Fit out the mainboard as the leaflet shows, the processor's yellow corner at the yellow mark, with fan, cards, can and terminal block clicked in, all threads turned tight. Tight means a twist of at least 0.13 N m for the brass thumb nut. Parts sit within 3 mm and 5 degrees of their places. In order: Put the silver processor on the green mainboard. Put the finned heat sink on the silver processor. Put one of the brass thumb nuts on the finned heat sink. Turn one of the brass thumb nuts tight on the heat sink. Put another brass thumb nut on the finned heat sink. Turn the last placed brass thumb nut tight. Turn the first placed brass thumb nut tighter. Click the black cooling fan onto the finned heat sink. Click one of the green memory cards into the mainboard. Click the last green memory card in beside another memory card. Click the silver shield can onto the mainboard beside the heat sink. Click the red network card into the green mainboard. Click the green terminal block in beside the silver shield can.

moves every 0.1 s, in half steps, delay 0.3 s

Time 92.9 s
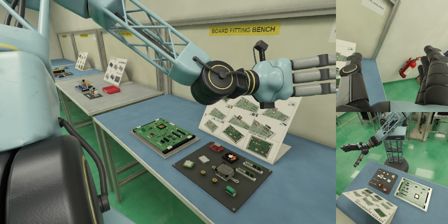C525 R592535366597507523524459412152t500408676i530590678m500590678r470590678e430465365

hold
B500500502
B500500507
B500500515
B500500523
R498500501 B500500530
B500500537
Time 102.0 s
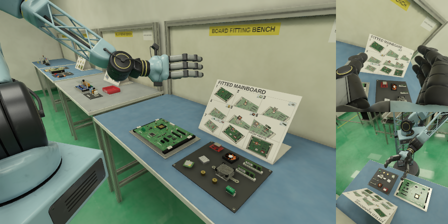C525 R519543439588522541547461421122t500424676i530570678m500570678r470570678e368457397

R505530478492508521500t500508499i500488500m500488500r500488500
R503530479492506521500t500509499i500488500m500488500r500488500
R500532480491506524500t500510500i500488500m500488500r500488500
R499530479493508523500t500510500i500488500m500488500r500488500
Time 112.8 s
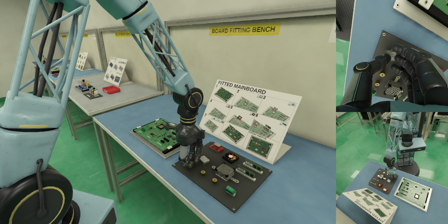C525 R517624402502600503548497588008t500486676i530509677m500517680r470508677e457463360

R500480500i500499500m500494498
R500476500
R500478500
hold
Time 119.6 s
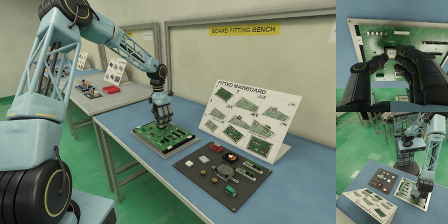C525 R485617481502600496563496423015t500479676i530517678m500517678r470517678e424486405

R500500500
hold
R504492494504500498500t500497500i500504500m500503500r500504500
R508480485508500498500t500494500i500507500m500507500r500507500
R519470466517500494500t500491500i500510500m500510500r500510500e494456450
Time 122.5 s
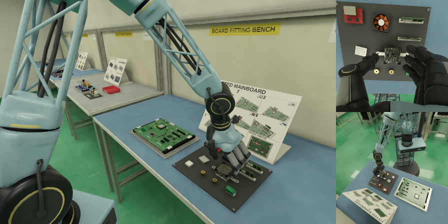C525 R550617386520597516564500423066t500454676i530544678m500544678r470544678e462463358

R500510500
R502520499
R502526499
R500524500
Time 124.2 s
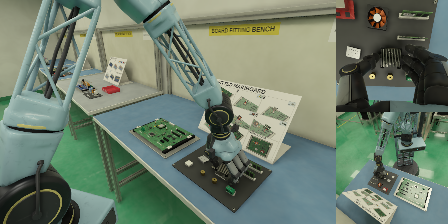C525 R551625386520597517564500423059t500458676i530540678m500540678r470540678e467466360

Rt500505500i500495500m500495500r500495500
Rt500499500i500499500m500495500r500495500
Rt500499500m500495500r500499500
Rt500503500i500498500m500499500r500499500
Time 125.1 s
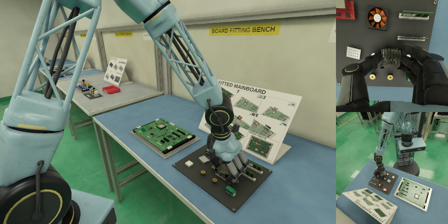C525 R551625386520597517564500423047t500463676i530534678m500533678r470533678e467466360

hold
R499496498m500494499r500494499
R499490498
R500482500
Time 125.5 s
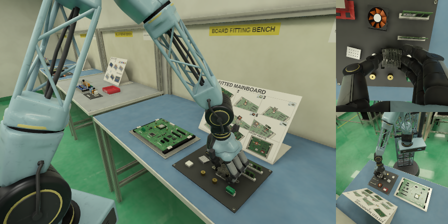C525 R551625386520597517564500423045t500464676i530534678m500532677r470532678e467466360

R500476500
R500470500
R500468500
R500478500
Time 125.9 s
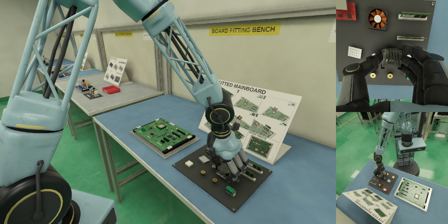C525 R551622386520597517564500423045t500464676i530534678m500532678r470532678e465465359

hold
hold
hold
R492488511
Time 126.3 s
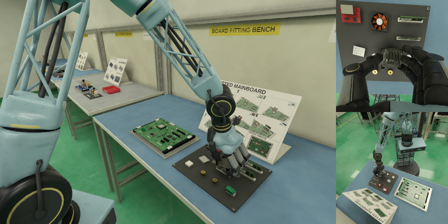C525 R551617386520597517564500423045t500464676i530534678m500532678r470532678e461463358

R483478524499500498500
R467472547500502496500
R454474566500502496500
R441478586503500496500
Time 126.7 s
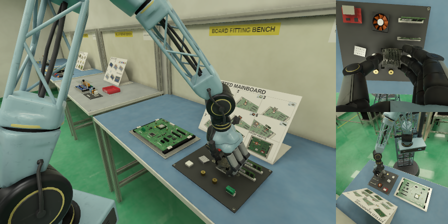C525 R549615388521596516564500423045t500464676i530534678m500532678r470532678e459462358

R433480596504500498500
R431484601505500502500
R430486604506498504500
R429490602506498504500
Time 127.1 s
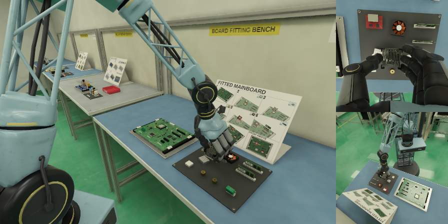C525 R538610404523596518563499422045t500464676i530534678m500532678r470532678e448460360

R429490602507498506500
R429494602507498506500
R432494603509498505500
R429496602509498505500
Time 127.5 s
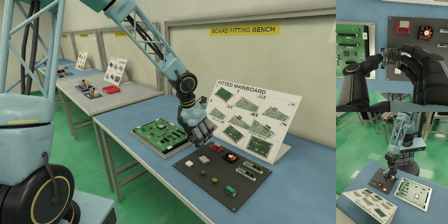C525 R523608425521595522564504423045t500464676i530534678m500532678r470532678e439461365

R429496602
R431500601504500505500
R430502604
R430504604501500502500
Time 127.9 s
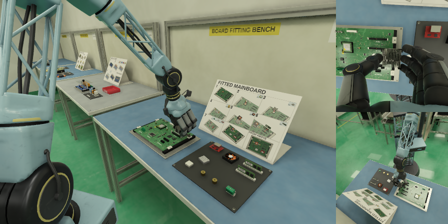C525 R508607447518595526564509424045t500464676i530534678m500532678r470532678e433463371

R429508602495500498500
R435514593491500495500
R447520580488502493500
R466524554490502494500
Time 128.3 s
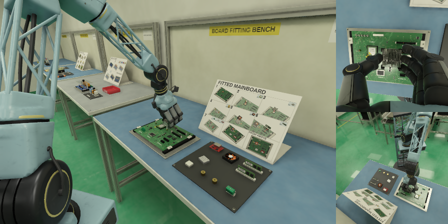C525 R494608468517595525564509423045t500464676i530534678m500532678r470532678e424468382

R479526530
R494518510
hold
R500500500500500500500
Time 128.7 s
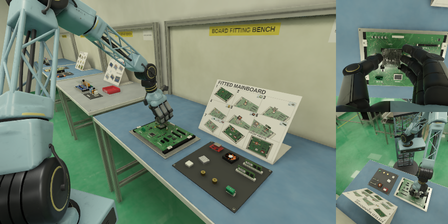C525 R485613480521596518563501422045t500464676i530534678m500532678r470532678e413477394

hold
hold
R500500500
R499502498
R499506498
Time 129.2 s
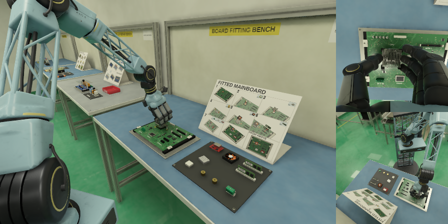C525 R485614480521596518563501422045t500464676i530534678m500532678r470532678e413478395

R500506500
R500506500
R500506500
R500506500
R500506500
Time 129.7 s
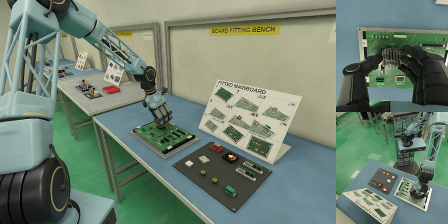C525 R485615480521596518563501422045t500464676i530534678m500532678r470532678e413478395

R500506500
R499506498
R500506500
R500504500
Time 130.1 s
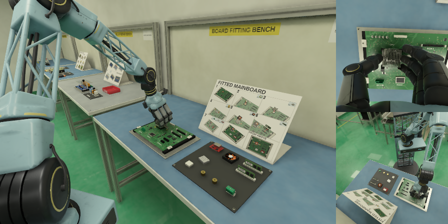C525 R485617480521596518563501422045t500464676i530534678m500532678r470532678e414479396

R500504500
R500504500
R500504500499500498500
hold
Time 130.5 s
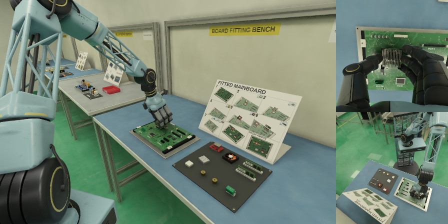C525 R485618480521596518563501422045t500464676i530534678m500532678r470532678e414479397

hold
hold
Rt500506499i500496500m500497500r500497500
Rt500501500i500500501m500500501r500500501
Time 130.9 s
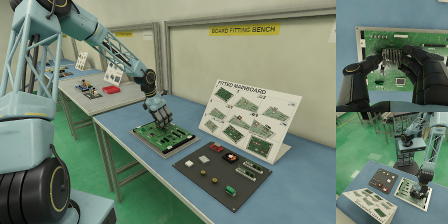C525 R485618480522596518563500422045t500464676i530534678m500532678r470532678e413479397

Rt500499500i500501500m500501500r500501500
Rt500499500
Rt500499500i500501499m500501499r500501499
Rt500499500m500501500r500502500
Rt500495500i500505500m500505500r500505500
Rt500492500i500507500m500507500r500508500
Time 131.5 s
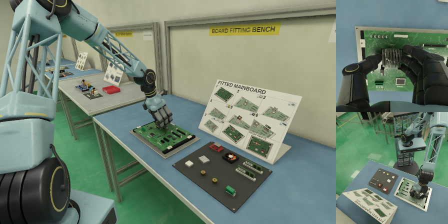C525 R485619480522596518563500422049t500462676i530536678m500534678r470534678e413480397

Ri500506500m500507500
Rt500496500i500503500
Rt500499500
hold
R500498500
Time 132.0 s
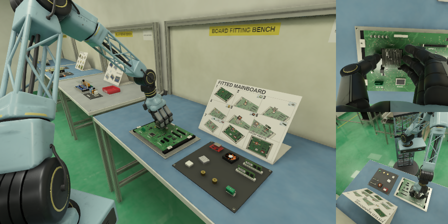C525 R485619480522596518563500422062t500456676i530542678m500540678r470541678e413480397

R500492500
R500484500
R499478498
R502476499
R502472499
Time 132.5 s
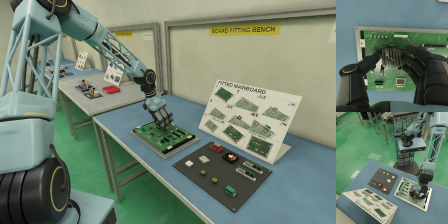C525 R485618480522596518563500422063t500456676i530542678m500542678r470542678e413479397

R502476499
hold
hold
hold
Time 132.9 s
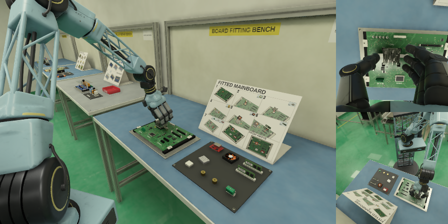C525 R485613480522596518563500422063t500456676i530542678m500542678r470542678e412477394

hold
Ri500501500r500501500
Rt500493502i500511502m500508502r500513502
Rt500477505i500535501m500523504r500535502
Rt500462503i500563491m500534503r500559493
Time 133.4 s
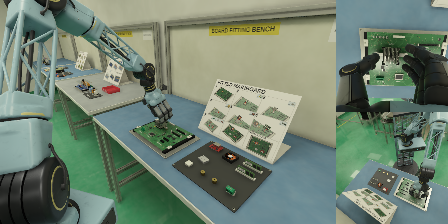C525 R485612480522596518563500422063t500456676i530542678m500542678r470542678e412477394

Rt500458498i500567481m500540498r500560485
Rt500471496i500550478m500529496r500543484
Ri500524486r500523487
Rt500492497i500510491r500515489
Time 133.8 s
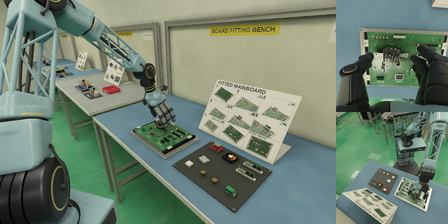C525 R485612480522596518563500422127t500424680i530598674m500574682r470595675e412477394

Rr500510492
Rt500499499m500498500
R501496497t500504500m500495500
R504492494501498502500t500508500m500491500
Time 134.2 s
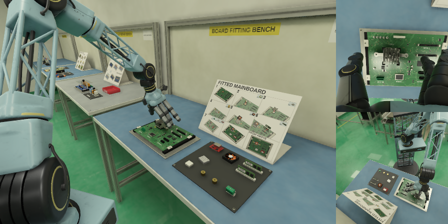C525 R485612480522596518563500422152t500409676i530621660m500590678r470622659e412477394

R507490486504498503500t500510500m500490500
R510492480504496503500t500511500m500490500
R513496472504494503500t500509500m500490500
R514496469504492505500t500507500m500489500
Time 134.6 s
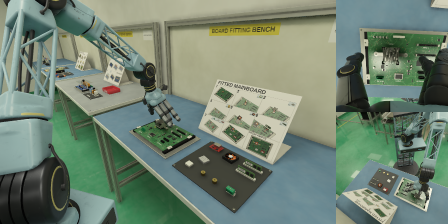C525 R486610479521596519564502423142t500415676i530619662m500581678r470624658e414475392

R518496463506492504500t500506499m500489499
R521496459505490502500t500506499m500489499
R521498455504488500500t500507499m500489500
R523498451503486501500t500508499m500489500
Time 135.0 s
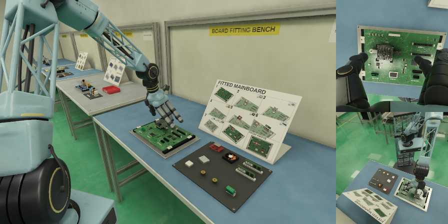C525 R489610473518596523568505427120t500425677i530619662m500568678r470624658e420471386

R524498449502486499500t500508500m500489501
R523500447501486497500t500509500m500488500
R523500447500488496500t500509500m500488500
R524502449498488496500t500509500m500488500
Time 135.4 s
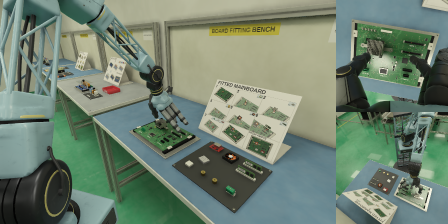C525 R493609463515595527574507433099t500433676i530619662m500555678r470624658e427466378

R526502448496486495500t500509500m500489500
R524504449494486496500t500510500m500488500
R524502449496486495500t500510500m500488500
R524502449495486494500t500510500m500488500
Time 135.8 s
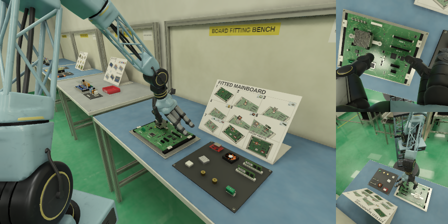C525 R498610452516595528581504441076t500442676i530619662m500542678r470624658e432463371

R524502449495486494500t500511500m500495500
R523502449493488494500t500511500m500495500
R524504449493488494500t500512500m500497500
R524504449493486494500t500512500
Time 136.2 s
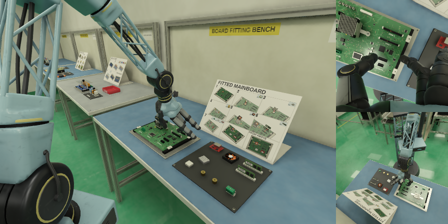C525 R503610442517595526586499450053t500453676i530619662m500529678r470624658e436461366

R523504447494486496500t500512500
R524504449494486496500t500501499i500505495m500496499
R524506449493486494500t500503499i500503497m500492498r500499501
R524506449495486494500t500502500i500506495m500499500r500501499
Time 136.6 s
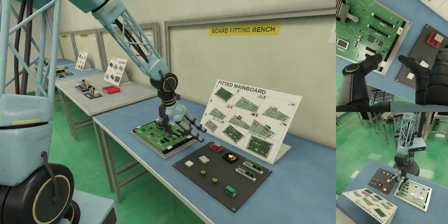C525 R508611431518595524591494458037t500466676i530619662m500526678r470624658e438459361

R524504449495488494500t500504501m500502501
R524504449494488496500
R523506451494486496500t500501500i500503497m500500499r500501499
R523508449492486497500t500502500m500501500r500502498
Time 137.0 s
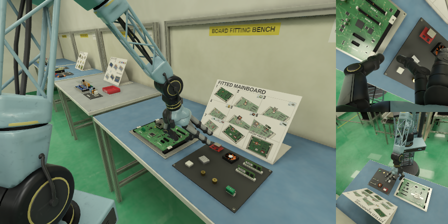C525 R514612420519596522594489468031t500469676i530622660m500523678r470623658e441458357

R523506447492488497500
R524506449490488498500t500502500i500503497
R525508450488486499500
R525508450487486502500
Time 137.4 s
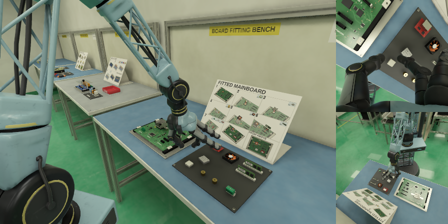C525 R518613410519596519596485478030t500471676i530622660m500524678r470623659e444457354

R526508452485488505500
R526508452484488508500
R524510458485490510500
R521510459486490509500
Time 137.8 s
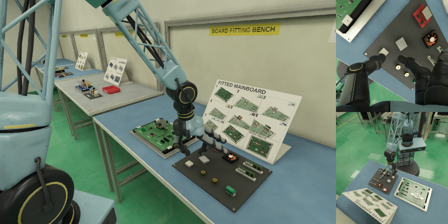C525 R523615399517598513598485488030t500472676i530622659m500525678r470623659e447458353

R517508465488492508500
R515510471489494510500
R514510478491496509500
R509512482494498505500
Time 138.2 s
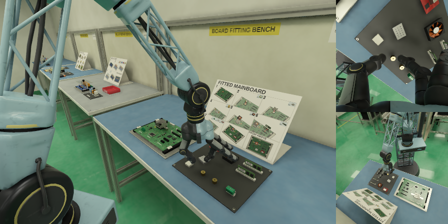C525 R528617391510599504599490497030t500472676i530622659m500525678r470623659e452460356

R504512489
R502510495498500501500
R502508499
hold
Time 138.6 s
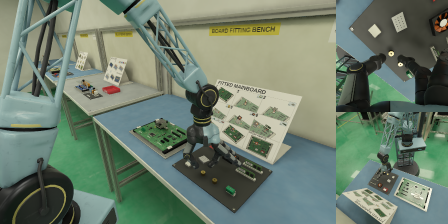C525 R530619387505600500600495499030t500472676i530622659m500525678r470623659e456462358

hold
hold
R500510500
R500518500
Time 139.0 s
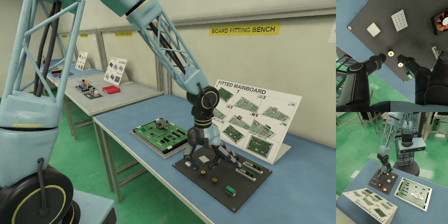C525 R530620387505600500600495499030t500472676i530622659m500525678r470623659e456462359

R500524500
R501522502
R500518500
R500516500
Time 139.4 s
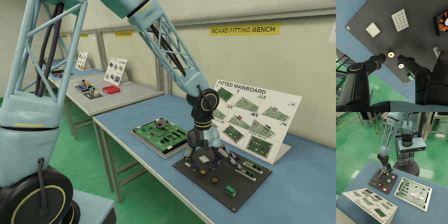C525 R530623387505600500600495499030t500472676i530622659m500525678r470623659e458463361

R499510498
R500506500
R500502500
hold
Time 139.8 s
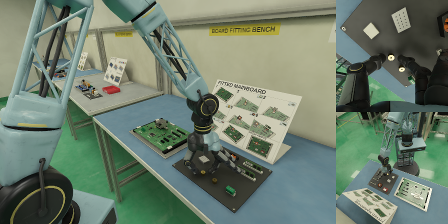C525 R530627387505600499600495499030t500472676i530622659m500525678r470623659e460465363

Rt500502500i500502498m500498500r500502498
Rt500505500m500495500
Rt500505500
Rt500505500i500503497m500495500
Rt500505500m500495500
